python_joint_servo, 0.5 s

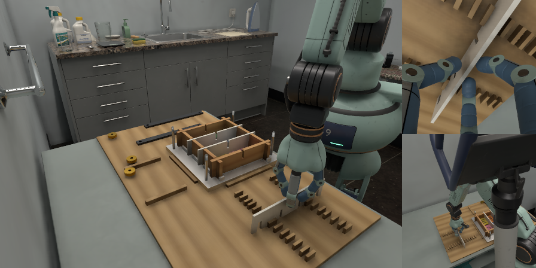R joints -7 36 112 -1 26 -68, 440 58 60, -1 1 -100, 25 97 1, 21, tips 0 -19 147, 16 9 147, -16 9 147. Torso joints 291. Base. Camera 900 217 446, -64 -61 -46, -69 73 -1
arm.servo_j([-0.119, 0.631, 1.949, -0.013, 0.448, -1.190])
arm.gripper.move(0.021)
arm.move_thumb(0.000, -0.019, 0.147)
arm.move_index(0.016, 0.009, 0.147)
arm.move_middle(-0.016, 0.009, 0.147)
torso.move(0.291)
base.move(0.000, 0.000, 0.000)

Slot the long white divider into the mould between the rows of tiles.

arm.servo_j([-0.119, 0.631, 1.949, -0.013, 0.447, -1.191])
arm.gripper.move(0.009)
arm.move_thumb(0.000, -0.011, 0.147)
arm.move_index(0.010, 0.005, 0.147)
arm.move_middle(-0.010, 0.006, 0.147)
